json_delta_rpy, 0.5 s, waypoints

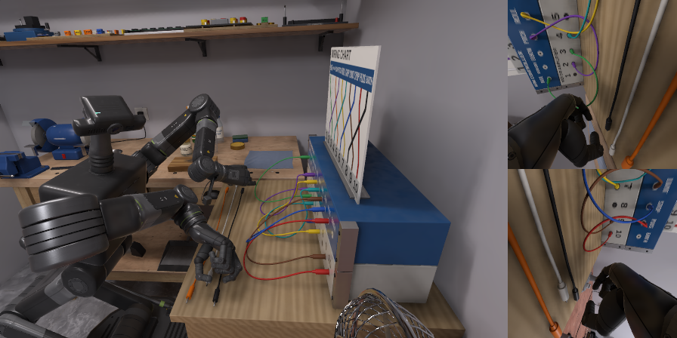R 474 -268 38, 5 -81 -59, 100 7 -1, 12, tips 17 28 106, 17 66 108, 7 44 74, -10 41 66, -22 39 59. L 472 224 38, 3 81 -58, -100 5 2, 12, tips 18 -28 107, 18 -66 107, 6 -43 74, -10 -40 66, -22 -39 60. Base. Camera 612 -694 513, -9 91 -41, 100 8 -4

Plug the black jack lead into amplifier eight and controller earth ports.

{"right": {"position": {"x": -1.4, "y": 0.8, "z": -36.1}, "rotation": {"roll": 0.3, "pitch": -0.8, "yaw": -1.8}, "index": {"index_x": -0.1, "index_y": -0.2, "index_z": 0.0}, "middle": {"middle_x": 0.0, "middle_y": 0.1, "middle_z": 0.2}, "ring": {"ring_x": 0.0, "ring_y": 0.3, "ring_z": 0.2}, "little": {"little_x": 0.3, "little_y": -0.7, "little_z": -0.7}}, "left": {"position": {"x": -1.7, "y": 0.3, "z": -36.2}, "rotation": {"roll": -0.3, "pitch": -0.9, "yaw": 1.8}, "grip": 0.13, "thumb": {"thumb_x": 0.3, "thumb_y": 0.3, "thumb_z": -0.2}, "middle": {"middle_x": 0.0, "middle_y": -0.4, "middle_z": -0.7}, "ring": {"ring_x": 0.0, "ring_y": -0.1, "ring_z": -0.2}, "little": {"little_x": 0.2, "little_y": 0.1, "little_z": 0.0}}, "base": {"forward": 0.1, "left": 0.0, "turn_left": 0.0}}
